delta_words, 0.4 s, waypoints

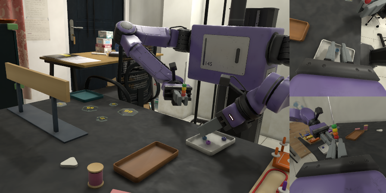R 129 235 751, 5 0 -100, -100 0 -5, 9. L 182 282 640, -59 66 46, 62 0 79, 20. Camera 320, 1 29 96, 100 -4 0

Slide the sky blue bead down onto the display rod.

R right 0 close 8 L down 14 away 2 tipaway 0
